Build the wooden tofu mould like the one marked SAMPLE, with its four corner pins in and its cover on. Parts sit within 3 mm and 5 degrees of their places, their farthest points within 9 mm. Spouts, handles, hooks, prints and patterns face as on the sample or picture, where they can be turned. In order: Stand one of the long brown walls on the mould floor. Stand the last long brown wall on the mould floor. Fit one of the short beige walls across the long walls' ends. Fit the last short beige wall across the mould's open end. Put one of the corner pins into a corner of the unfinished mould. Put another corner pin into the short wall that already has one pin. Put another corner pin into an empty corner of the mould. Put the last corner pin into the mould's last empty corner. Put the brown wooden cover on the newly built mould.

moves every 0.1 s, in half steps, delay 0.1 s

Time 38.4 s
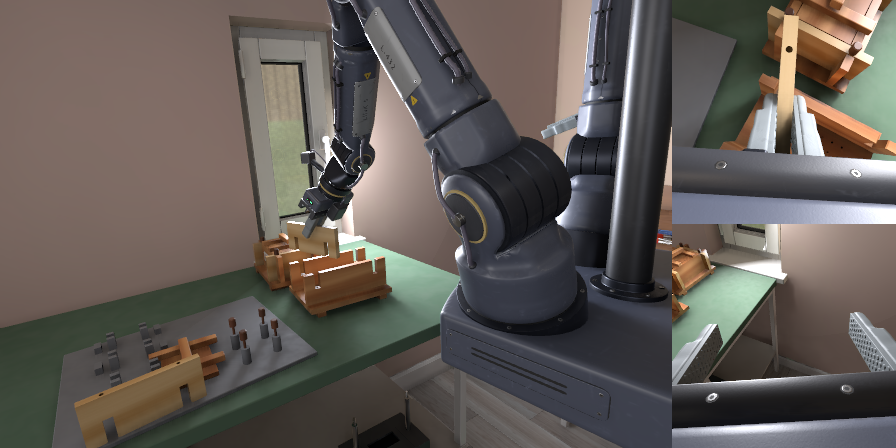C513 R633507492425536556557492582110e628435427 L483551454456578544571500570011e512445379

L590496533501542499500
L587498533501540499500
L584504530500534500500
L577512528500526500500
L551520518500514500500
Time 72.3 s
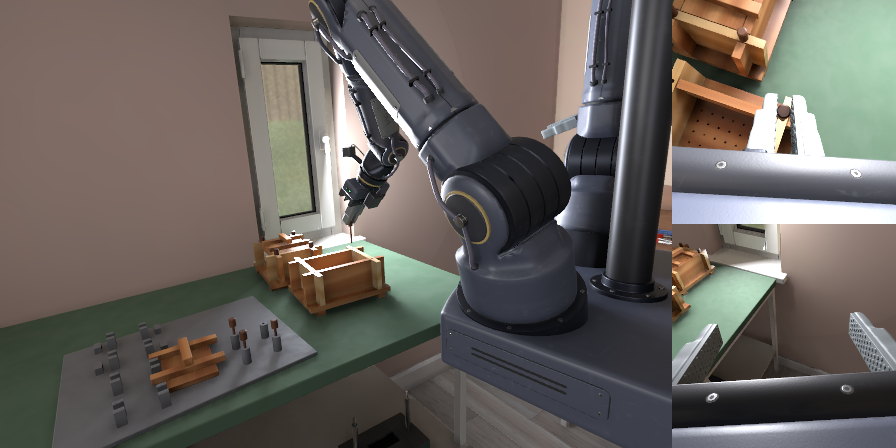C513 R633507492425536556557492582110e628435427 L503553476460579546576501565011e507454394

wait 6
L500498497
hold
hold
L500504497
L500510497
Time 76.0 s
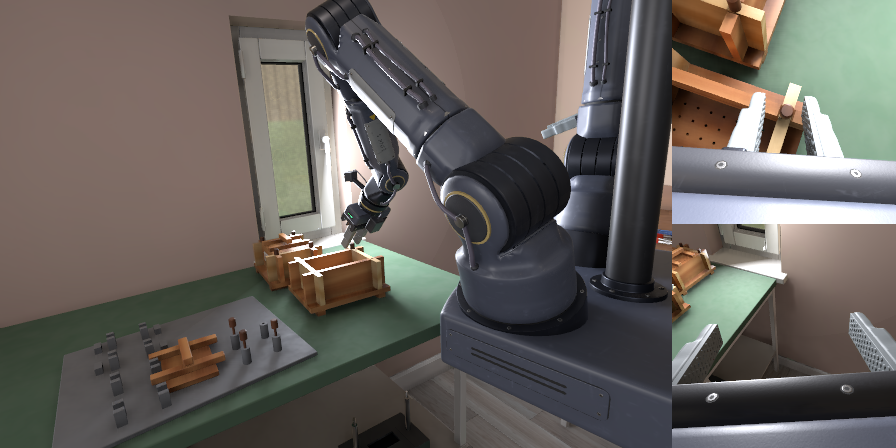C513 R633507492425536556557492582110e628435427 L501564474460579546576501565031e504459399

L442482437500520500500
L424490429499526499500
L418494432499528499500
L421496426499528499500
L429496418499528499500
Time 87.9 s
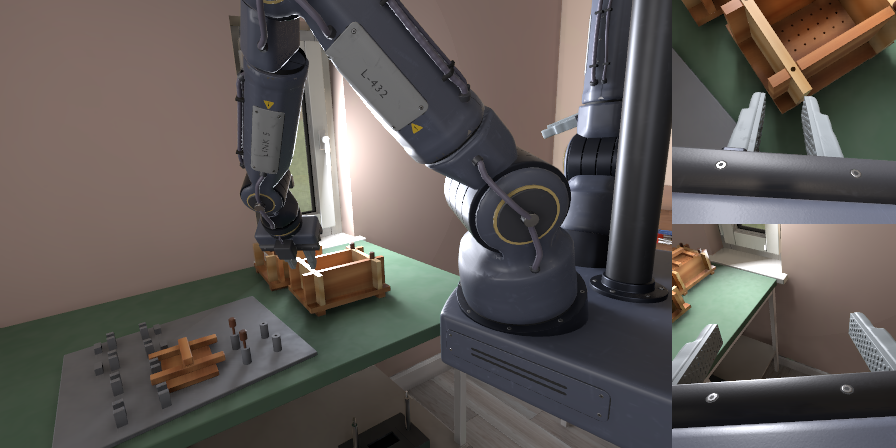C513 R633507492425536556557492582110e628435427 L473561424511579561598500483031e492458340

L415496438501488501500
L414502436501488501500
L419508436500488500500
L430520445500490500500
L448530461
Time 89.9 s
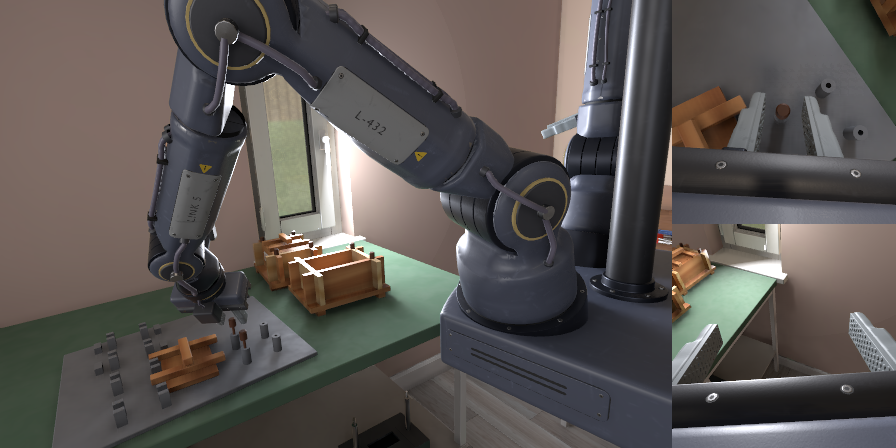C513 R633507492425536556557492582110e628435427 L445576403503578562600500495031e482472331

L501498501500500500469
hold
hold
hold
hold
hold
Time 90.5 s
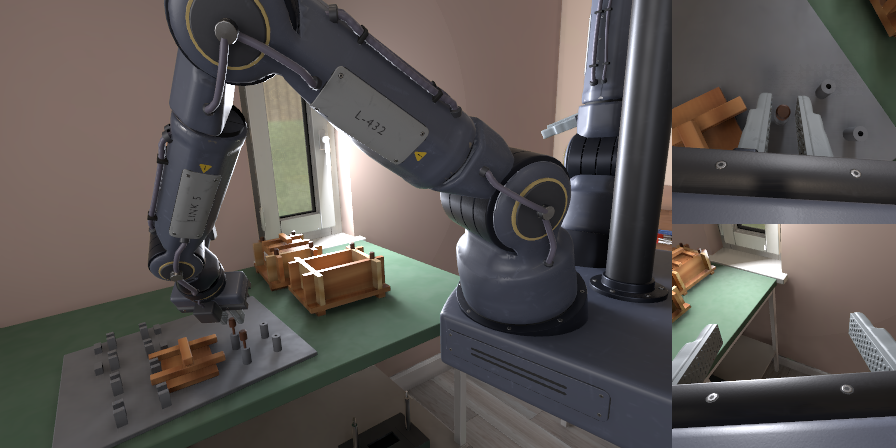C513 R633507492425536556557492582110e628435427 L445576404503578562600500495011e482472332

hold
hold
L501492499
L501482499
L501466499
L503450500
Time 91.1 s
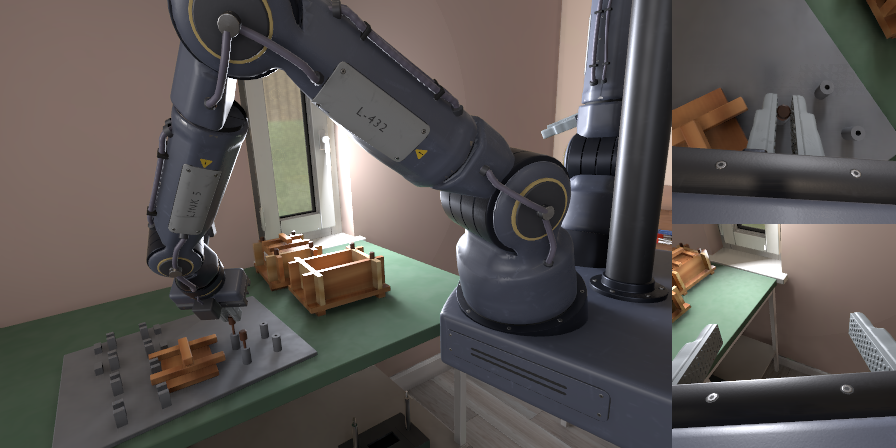C513 R632507492425536556557492582110e628435427 L445573403503578562600500495011e484470332

L501438499
L501434499
L500440500
L501458501
L501476501
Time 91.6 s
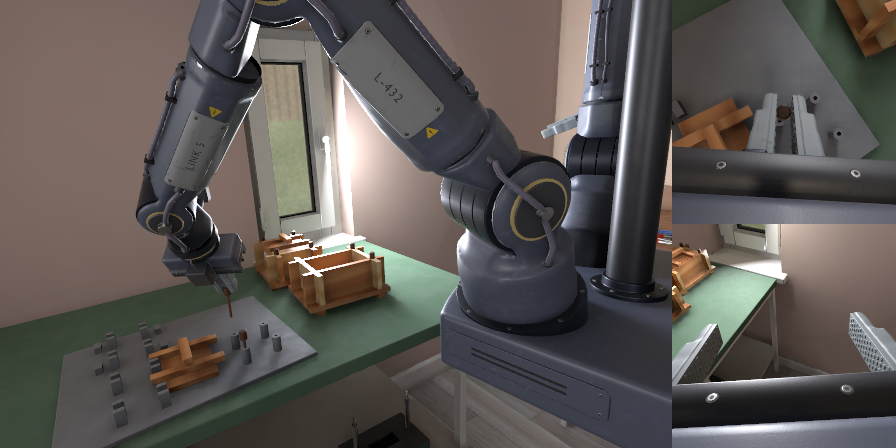C513 R633507492425536556557492582110e628435427 L445558403503578562600500495011e491460334

hold
hold
hold
L510496519
L522492543
L534486573
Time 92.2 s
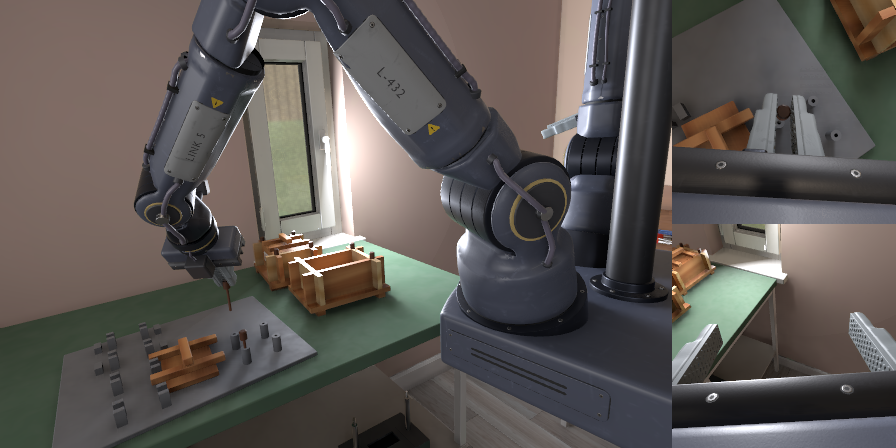C513 R633507492425536556557492582110e628435427 L446557406503578562600500495011e492459335

L542484590
L548480601e495492538
L549480603
L548480604
L548482604
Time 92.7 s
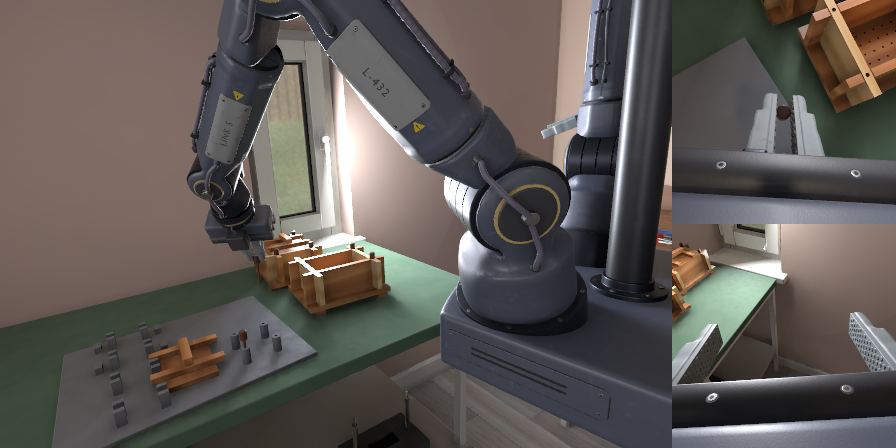C513 R633507492425536556557492582110e628435427 L457553430503578562600500495011e491457347

L548482604
L549482603
L545490593
L537500578
L524512551
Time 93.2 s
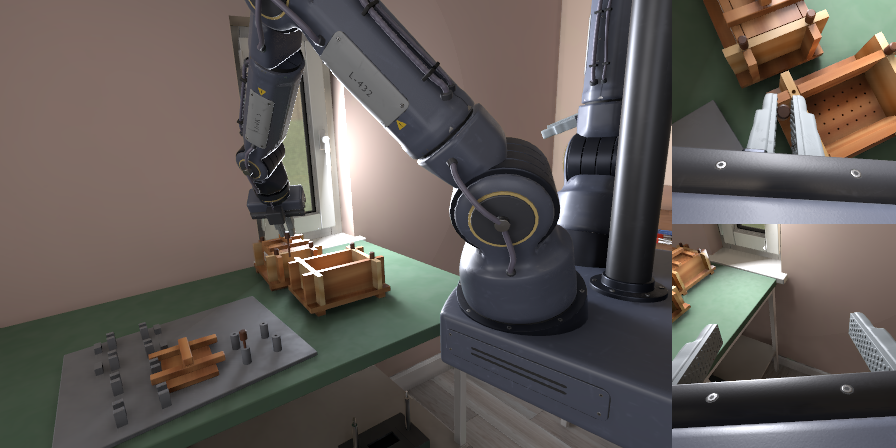C513 R633507492425536556557492582110e628435427 L469550456503579562600500495011e491456364

L512520524
L506516506
hold
hold
hold
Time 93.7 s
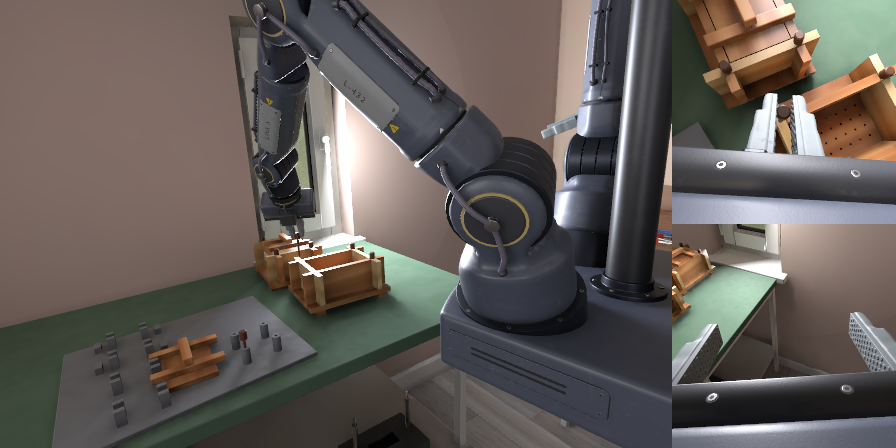C513 R633507492425536556557492582110e628435427 L472553461503578562600500495011e490457368

hold
L500500497
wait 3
L503504497
L503510497
L503512497
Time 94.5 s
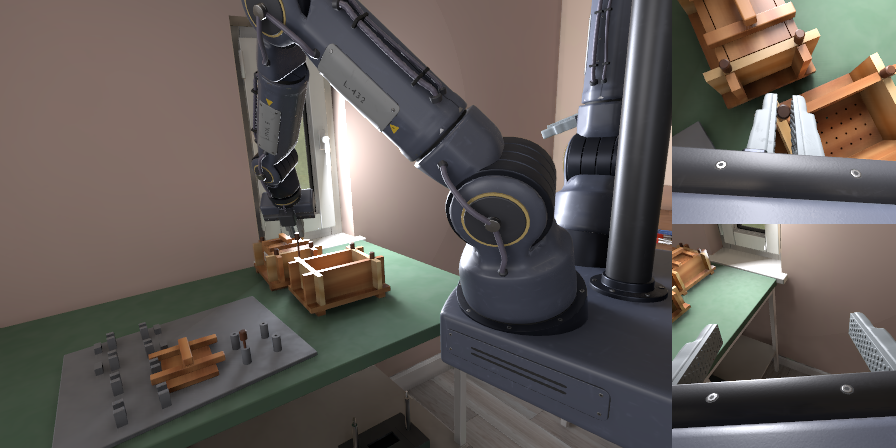C513 R633507492425536556557492582110e628435427 L472554461503578562600500495011e489458368

L501512499
L500516497499500499500
L501522496
L501530496
L501538496
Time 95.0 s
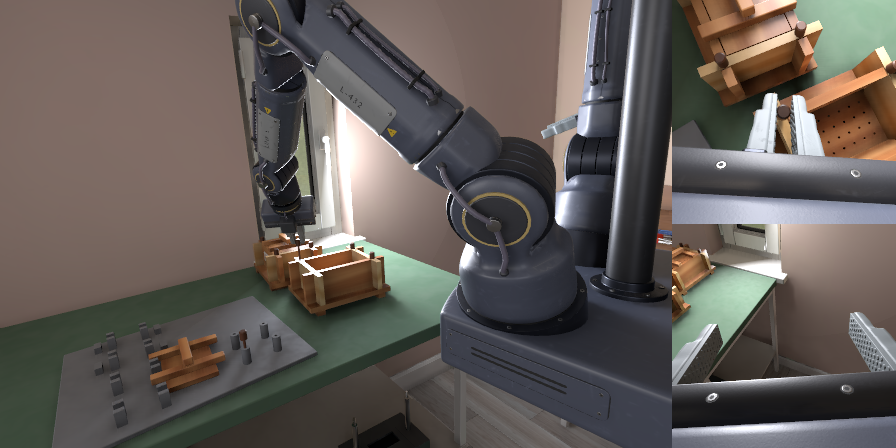C513 R633507492425536556557492582110e628435427 L472558461504578562600499495011e487461369

L501544496
L503544497
L503534497
L503524494
L503514494
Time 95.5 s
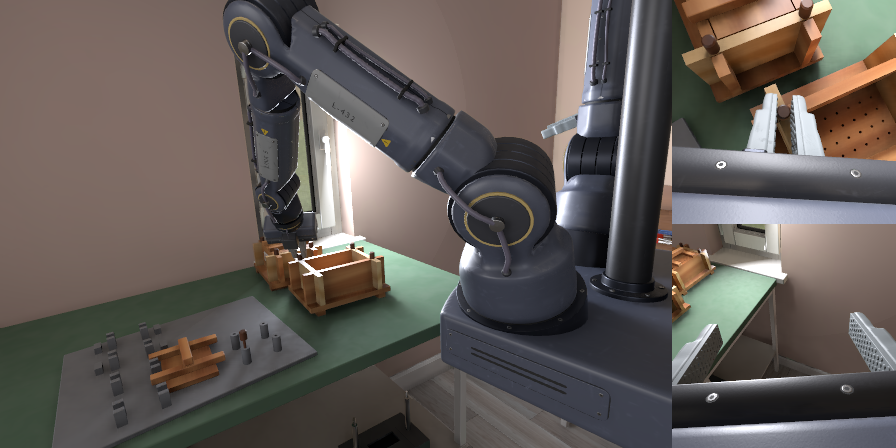C513 R633507492425536556557492582110e628434427 L471567461504578562600499495011e482466370

hold
L503510497
L503506497499500499500
L503504497
hold
hold
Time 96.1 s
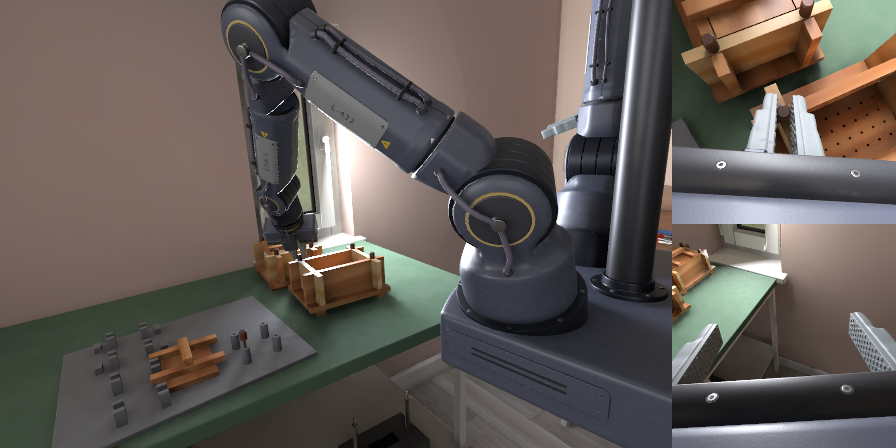C513 R633507492425536556557492582110e628435427 L471567461504578563600499495011e482466370

L501502499500500500516
L501500499500500500520
hold
hold
hold
L501496496
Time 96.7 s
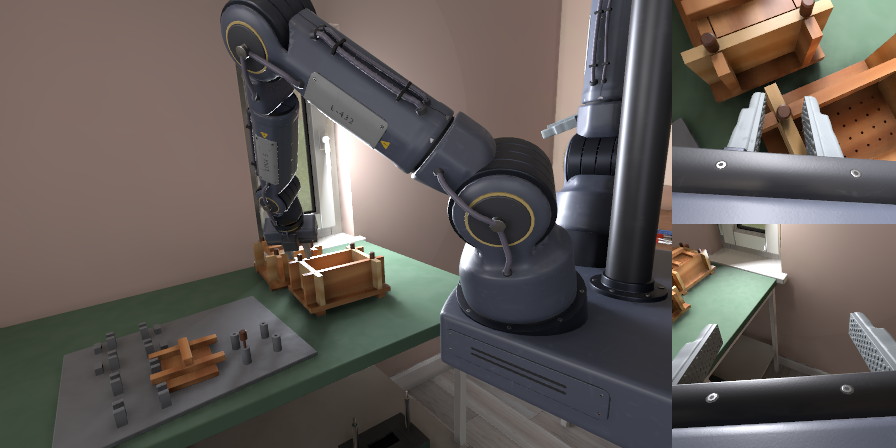C513 R633507492425536556557492582110e628435427 L471567461504578562600499495031e482466370

L499484487
L495470472
L486474439499500501500e511482442
L476486409497498500500e506488419
L472498393499496499500
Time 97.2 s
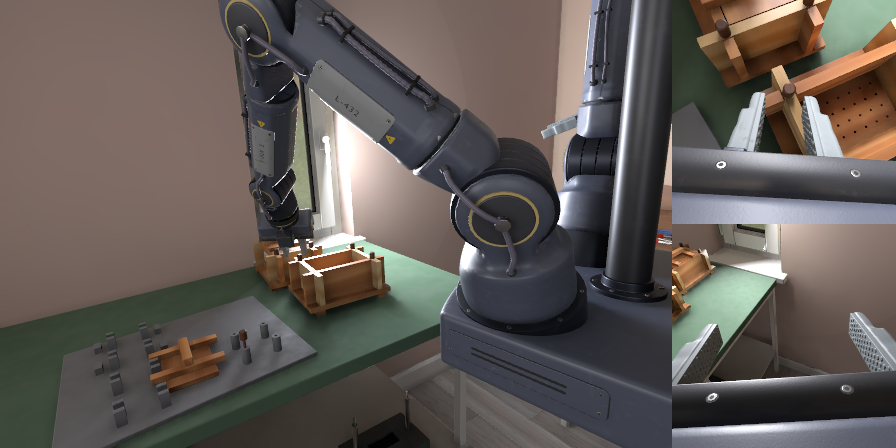C513 R633507492425536556557492582110e628435427 L469563450503579562600500496031e484462359

L472502391500496500500
L474504386499496501500
L472502388497496500500
L472504388497496500500
L472504391499496499500
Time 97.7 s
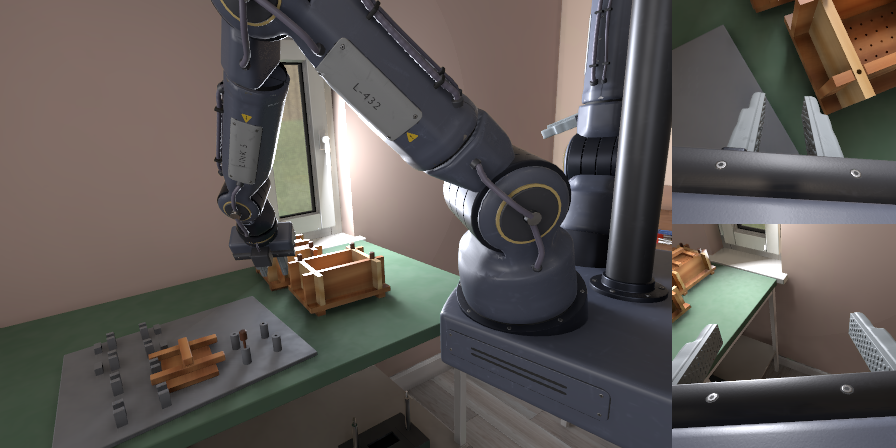C513 R633507492425536556557492582110e628435427 L461563421501579561600500499031e489461338

L471504386500496500500
L474504392499496501500
L476508401
L480510419497498500500e515508461
L487518446499498499500e502516470
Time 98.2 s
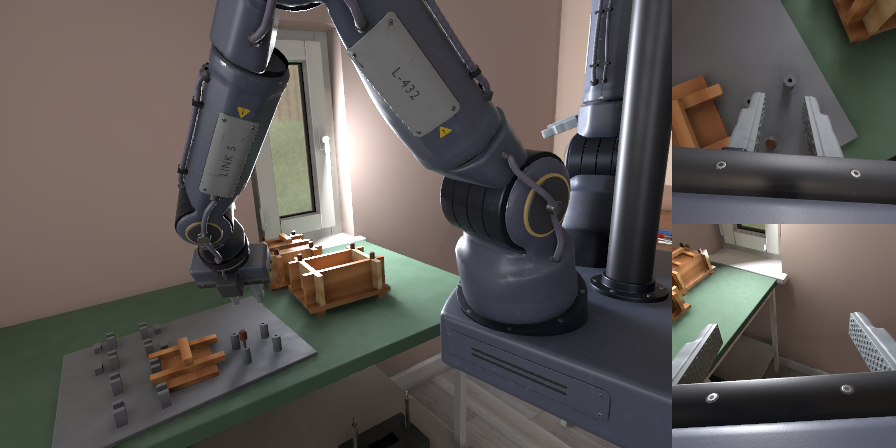C513 R633507492425536556557492582110e628435427 L454565395499580560600500502031e495461325

L493522470
L497516489
hold
hold
hold
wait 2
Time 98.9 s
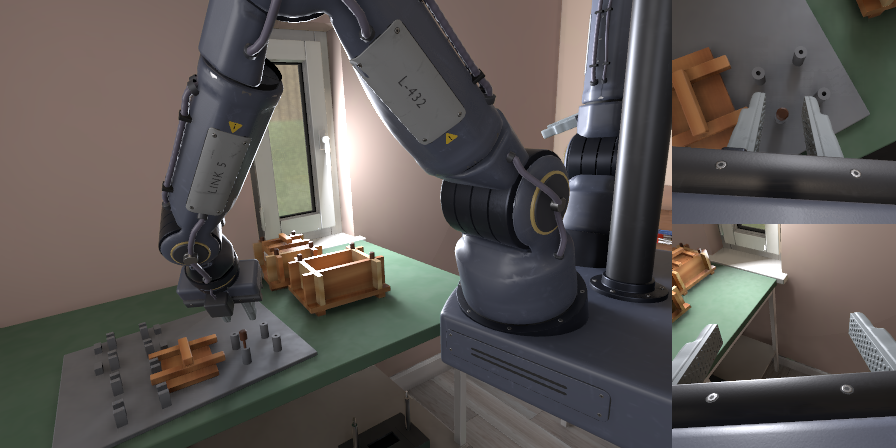C513 R633507492425536556557492582110e628435427 L453568391499580560600500503031e494463322

hold
L503498503
hold
L503500500
L501500499
L501502499
L500510500
L500520500
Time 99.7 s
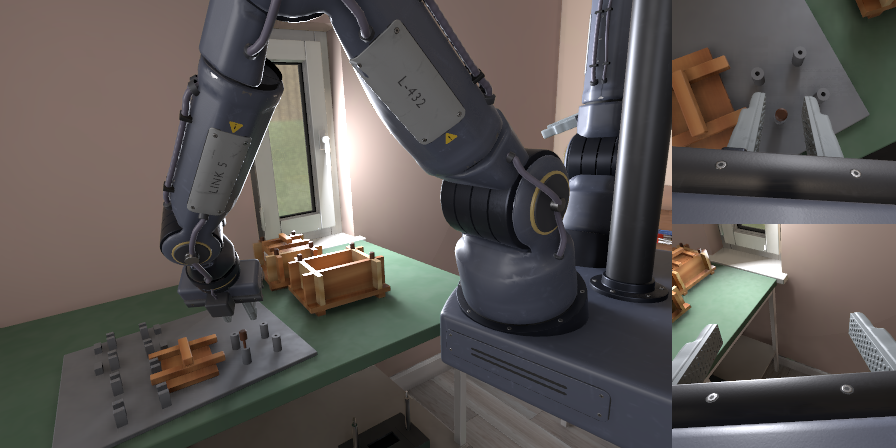C513 R633507492425536556557492582110e628435427 L453569391499580560600500503031e494464322

L500526500
L501528499
L503524500
L503516500
L500506500
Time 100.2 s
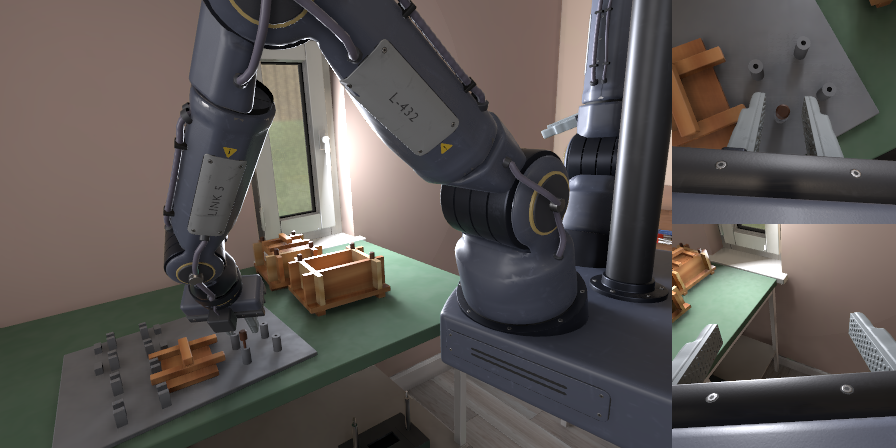C513 R633507492425536556557492582110e628435427 L453575391499580560600500503031e490469321

L501502499
hold
L503498500500500500469
hold
hold
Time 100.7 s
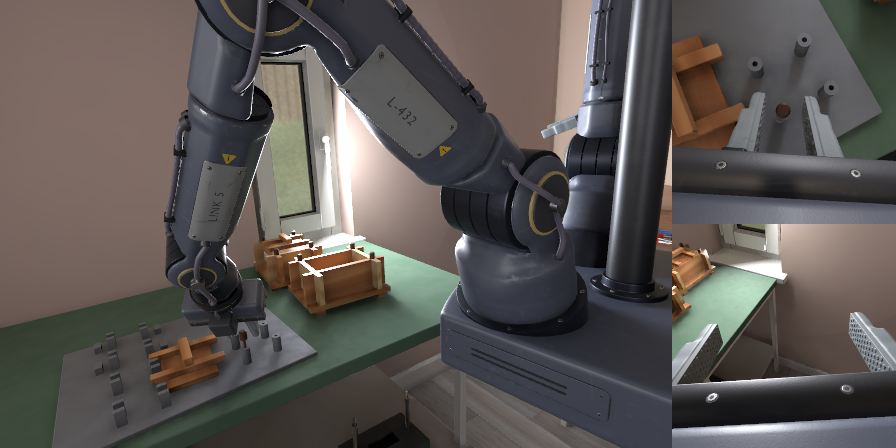C513 R633507492425536556557492582110e628435427 L453576391499580560600500503027e490469321

hold
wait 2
L500498500
L500488500
L501474499
L501456499
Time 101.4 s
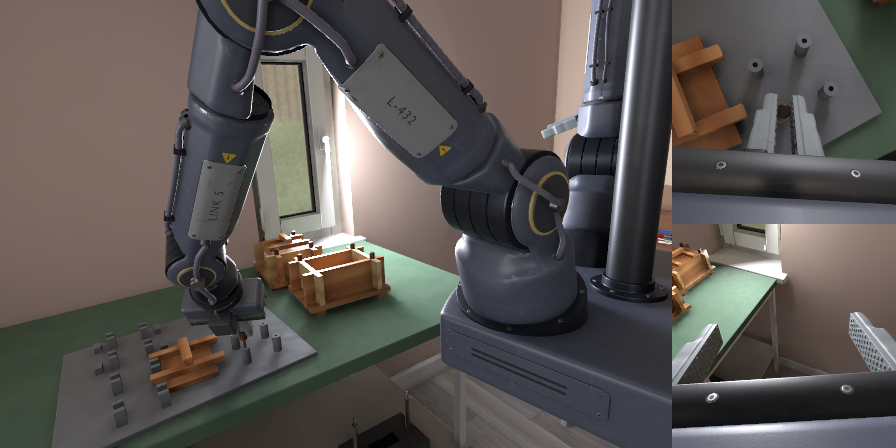C513 R632507492425536556557492582110e628435427 L453575391499580560600500503011e491467322

L501444499
L501438501
L501438501
L501448501
L501466499
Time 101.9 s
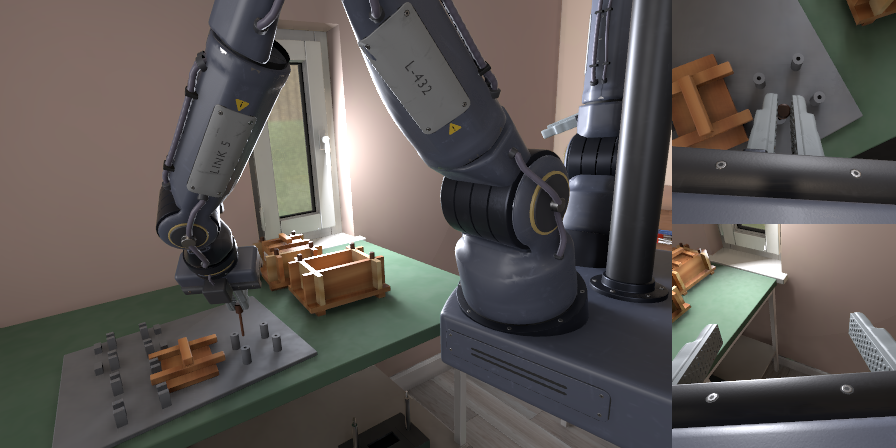C513 R633507492425536556557492582110e628435427 L453560391498580560600500503011e500457325

L501484499
hold
hold
hold
L511496517
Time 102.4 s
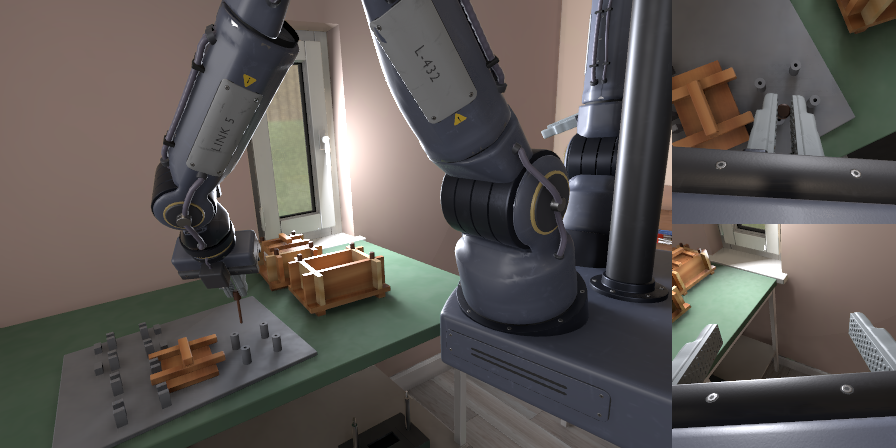C513 R633507492425536556557492582110e628435427 L453557391499580560600500503011e501456326

L522490537500502500500
L536486560500506500500e500492514
L545482576500510500500
L552482583501512501500
L556480590501514501500
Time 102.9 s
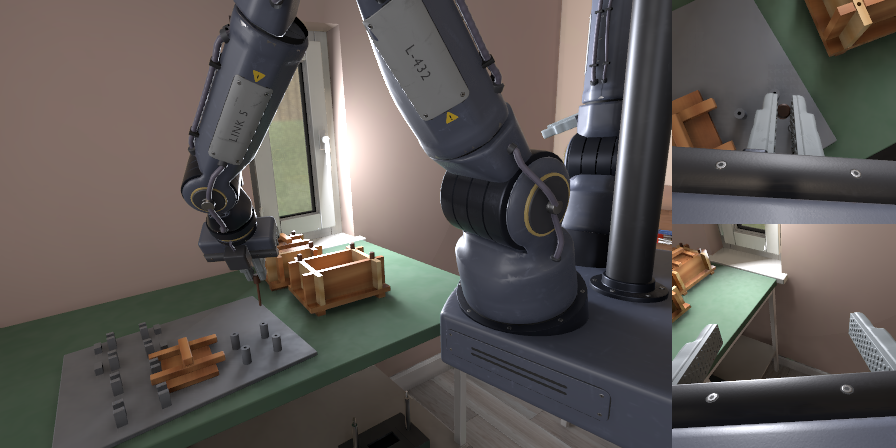C513 R633507492425536556557492582110e628435427 L462554407502580560600500497011e501454331

L555480589500512500500
L556480590500512500500
L555480592500512500500
L552484586500512500500
L545492576500510500500e479506539
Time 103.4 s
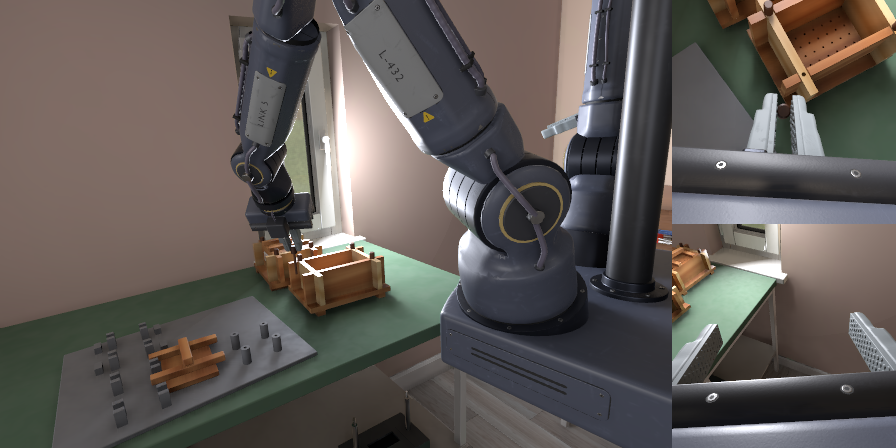C513 R633507492425536556557492582110e628435427 L476550430508580559599500486011e498452342

L540502562500508500500e477510536
L526514539e477512528
L512520519500502500500
L506516506
hold
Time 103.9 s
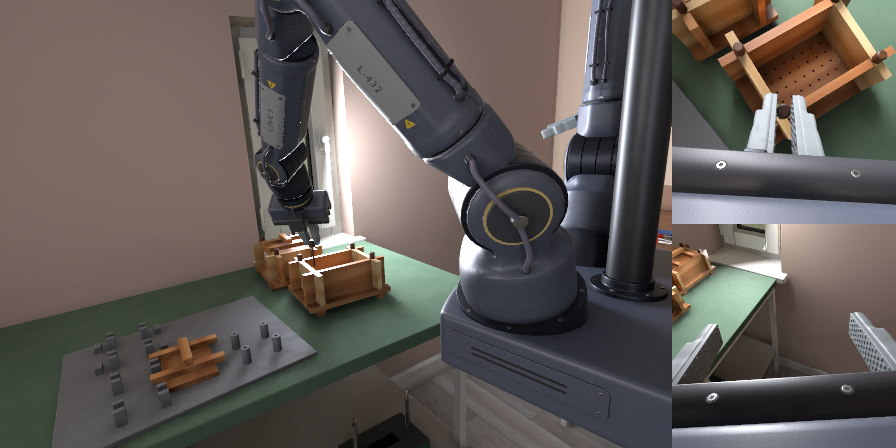C513 R633507492425536556557492582110e628434427 L482553439511581558598500482011e493455348

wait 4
L500498497
hold
hold
hold
L501506499
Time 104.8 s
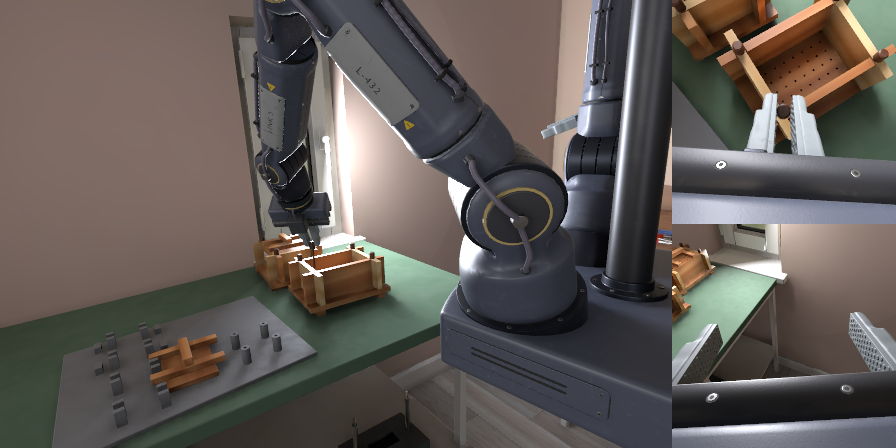C513 R633507492425536556557492582110e628434427 L482553439511581558598500482011e493455348

L501514499
L501516499
L501514499
L500516497
L500522497499500499500
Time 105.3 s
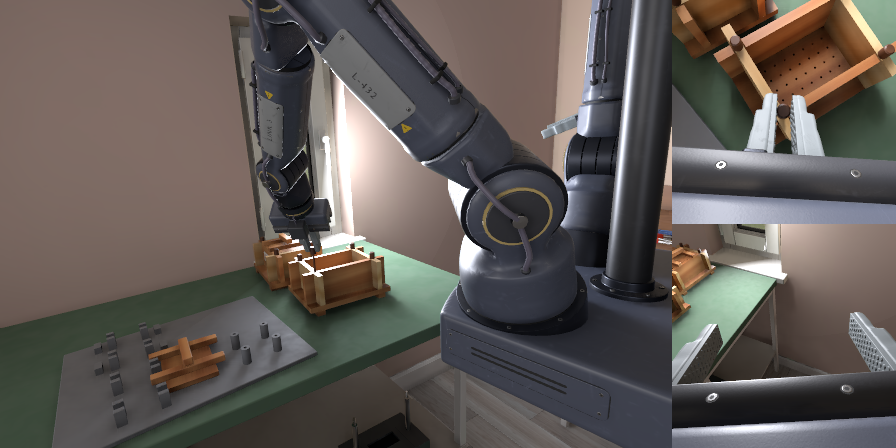C513 R633507492425536556557492582110e628434427 L482557439511581558598500482011e491457349

L500532497
L500540497
L503544497
L503544497
L501534496
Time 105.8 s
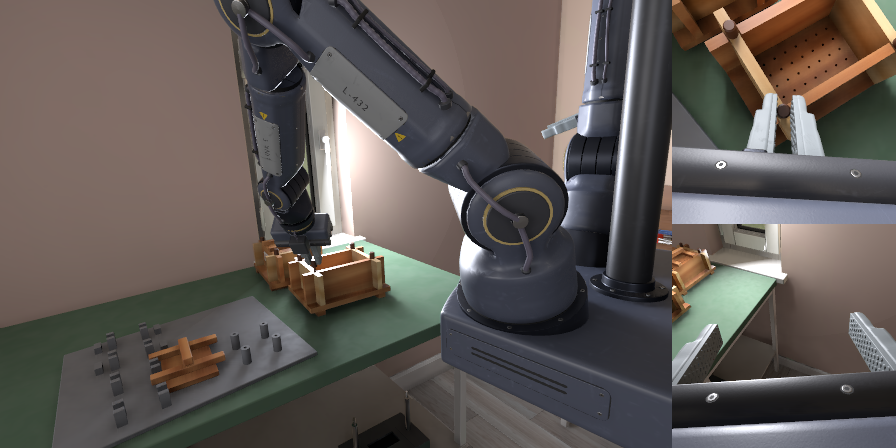C513 R633507492425536556557492582110e628434427 L482565439511581558598499482011e485462351

L501522496
L501512496
hold
L501508499
L501506499499500501500
hold
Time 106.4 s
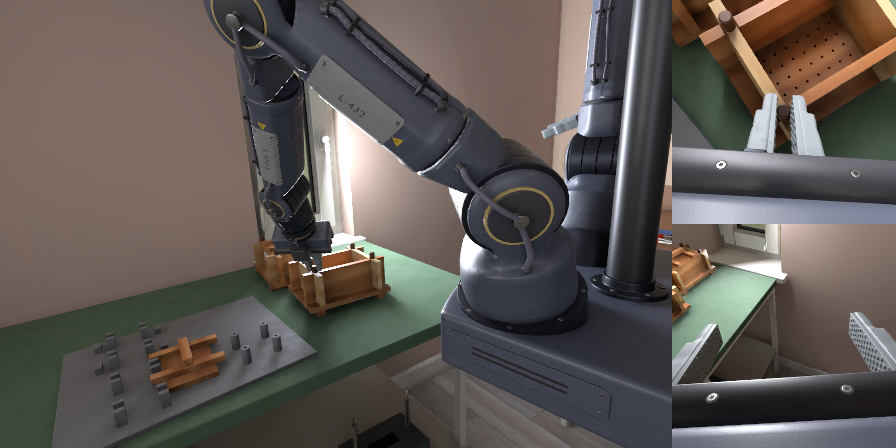C513 R633507492425536556557492582110e628434427 L482567439511580558598500482011e484463352

hold
L501504499500500500522
L501502499500500500526
hold
L500498500
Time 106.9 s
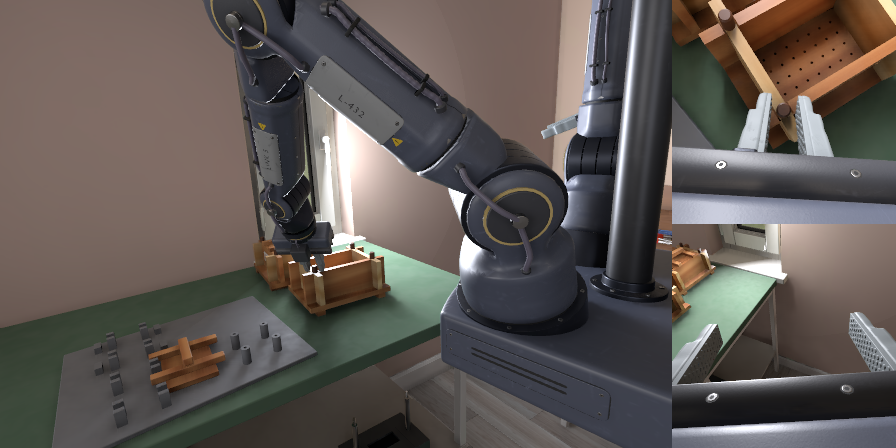C513 R633507492425536556557492582110e628435427 L482567439511580558598500482035e484463352

hold
L500496497
L493484490500498500500
L481474480500496500500
L453480460500486500500
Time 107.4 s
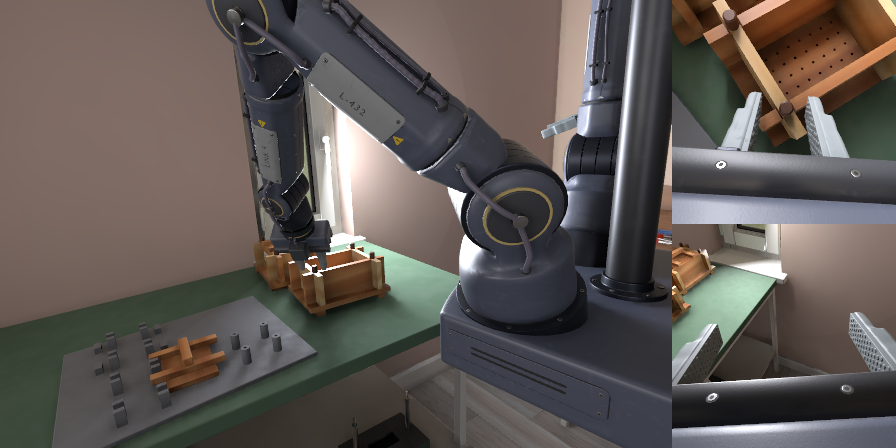C513 R633507492425536556557492582110e628434427 L480565437510580559599500483037e486461349

L428496439500476500500
L415508429503470500500e504512441
L411514425503466500500e501518441
L414516425503466500500
L412514423501464501500
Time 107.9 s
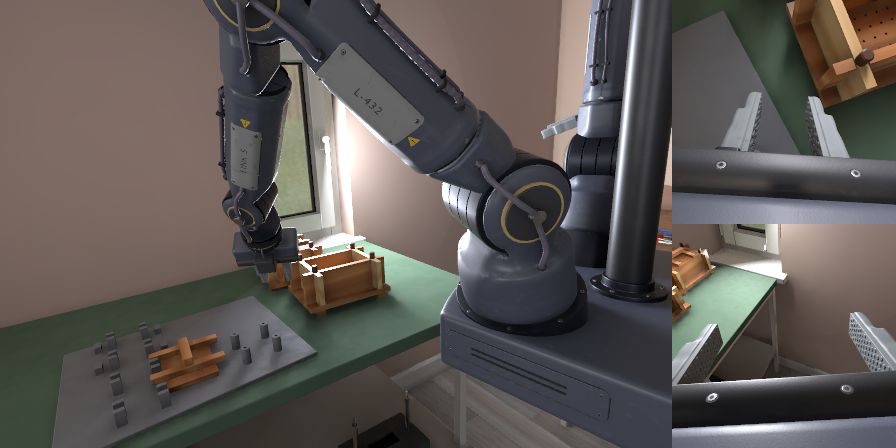C513 R633507492425536556557492582110e628435427 L459566420495580560600500509037e487464336

L412514423501464501500
L412514423501466501500
L412514423503466500500
L415514426503466500500
L425516434501470501500
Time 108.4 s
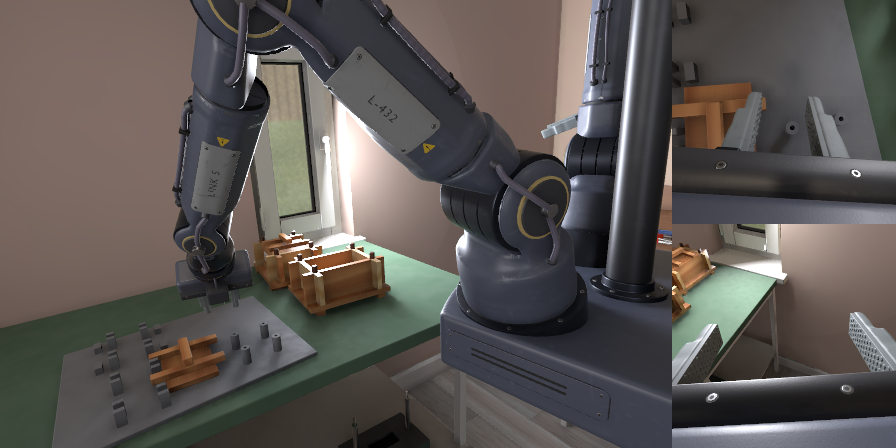C513 R633507492425536556557492582110e628435427 L436570401476578557592499539037e487468327

L439520445499478501500
L457524461500488500500
L478524480
L492516491
hold
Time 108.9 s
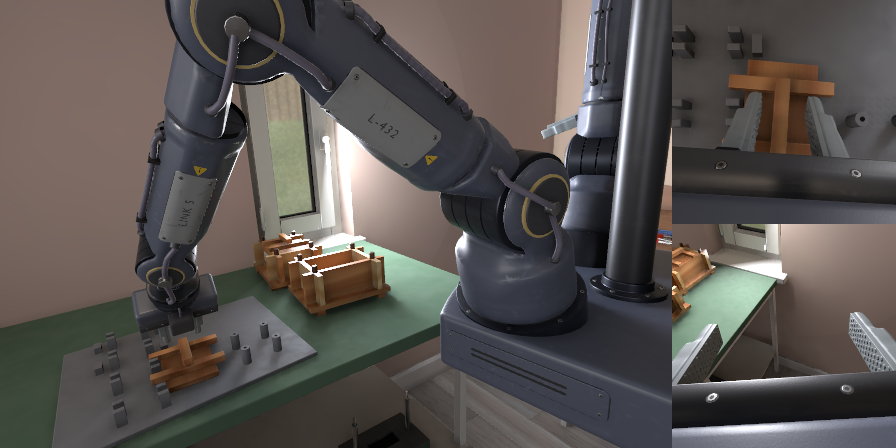C513 R632507492425536556557492582110e628435427 L426576392471578555588499548037e484473324

hold
L503498500
hold
hold
L503498500
hold
hold
L501498501
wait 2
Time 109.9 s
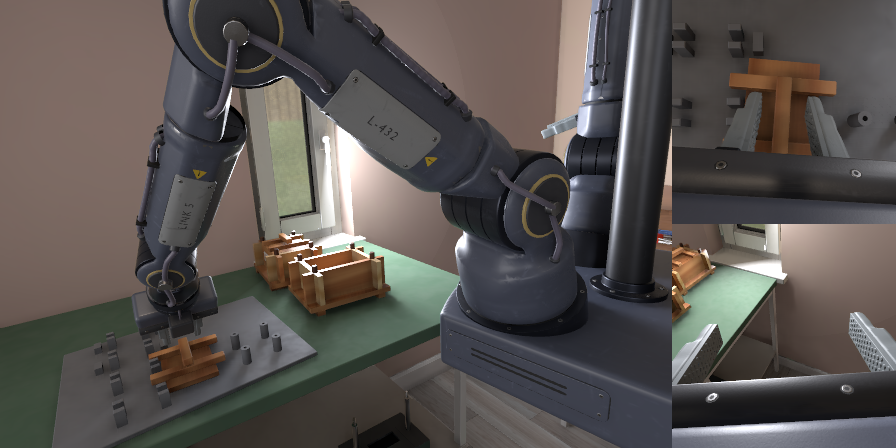C513 R633507492425536556557492582110e628435427 L426576392470578555588499548037e484473325

L501510499
L501522499
L501532499
L501532499
L501526499
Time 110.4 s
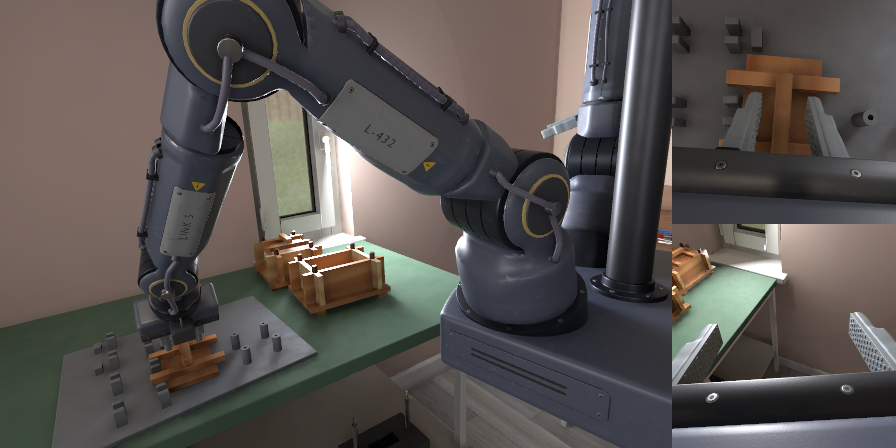C513 R633507492425536556557492582110e628435427 L426581392471578555588499548037e482478324

L503518500
L503508500
hold
hold
L501498501500500500463
hold
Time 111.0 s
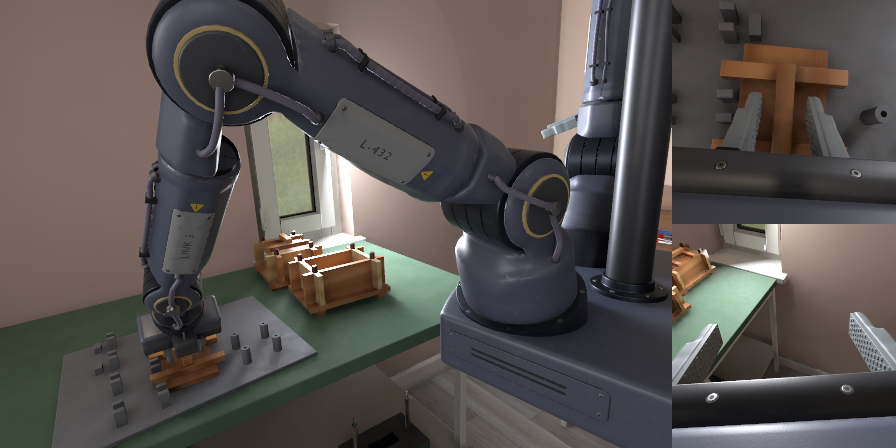C513 R633507492425536556557492582110e628435427 L426584392470578555588499548037e481480323

hold
hold
L501498499
hold
hold
L503488500
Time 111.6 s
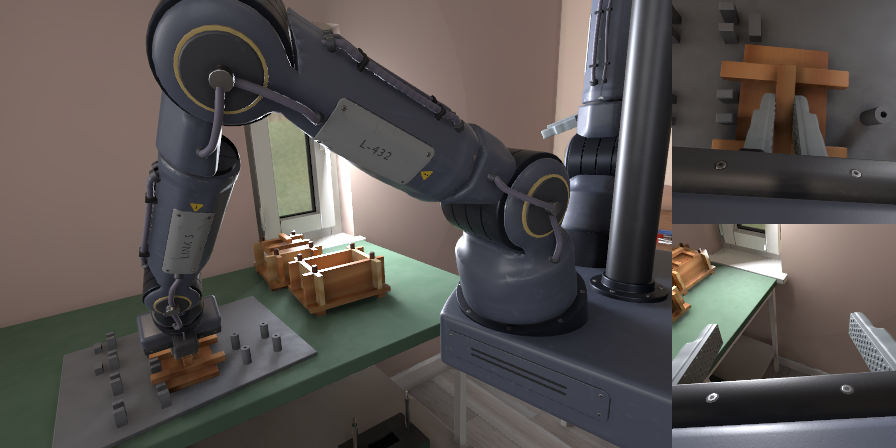C513 R633507492425536556557492582110e628435427 L426584392471578555588499548014e481480323

L503476500
L501468501e514478500
L500466500e514478500
L501462499e516474502
L501458499e518470505
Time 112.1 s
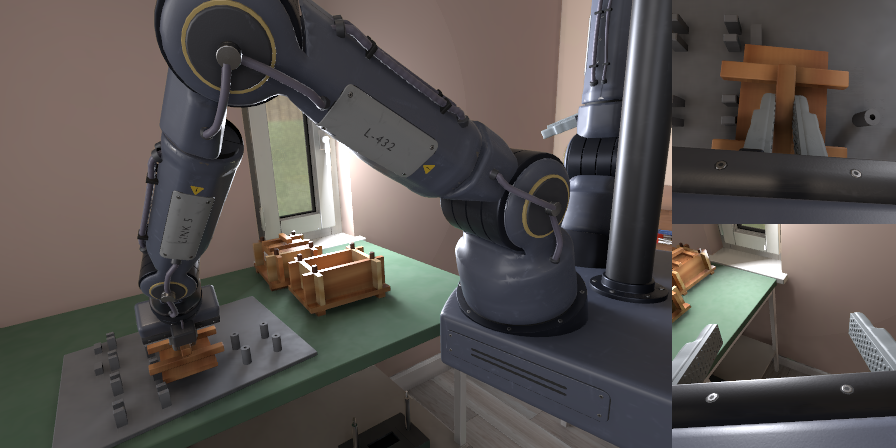C513 R632507492425536556557492582110e628435427 L426578392471578555588499548014e484475324

L501466501e515476505
L501476501
hold
hold
hold
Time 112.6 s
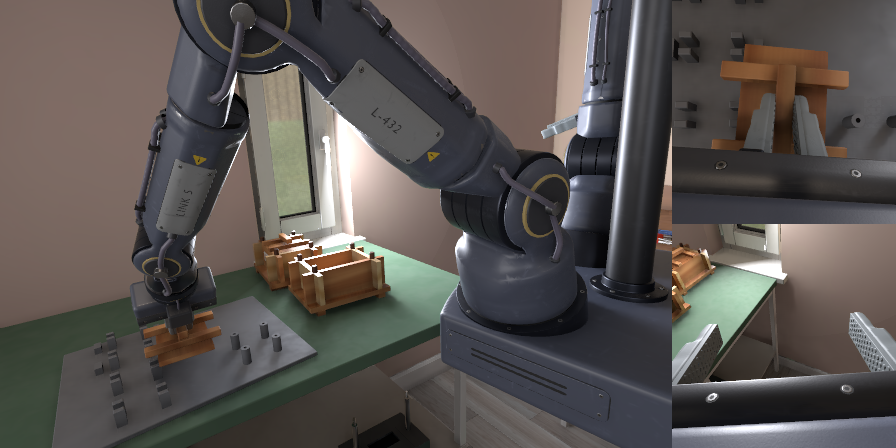C513 R633507492425536556557492582110e628435427 L426572392471578555588499548014e486471325

L501476499
L506450503
L521428519499510501500
L536424537500520500500
L546440548500530500500
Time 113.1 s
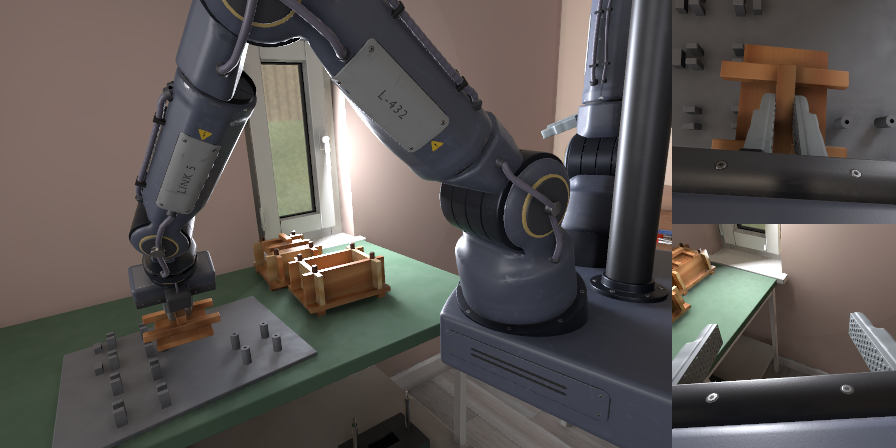C513 R633507492425536556557492582110e628435427 L429562395472578556590500544014e492463327

L554458553500538500500
L558476555500542500500e499500501
L557484556501542499500
L557492553501540499500
L558492555500540500500
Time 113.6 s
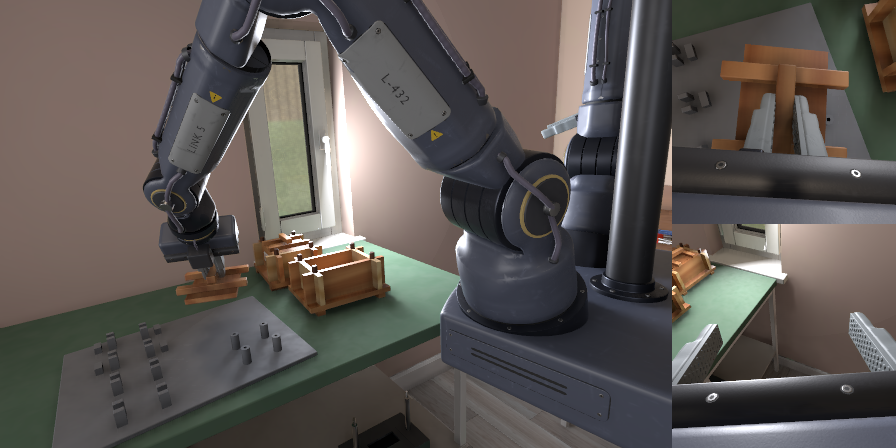C513 R633507492425536556557492582110e628435427 L442554408493578562599499512014e492462329

L560494556500542500500
L558494555500542500500
L557494553500540500500
L558494552500540500500e474520519
L560496553501542499500
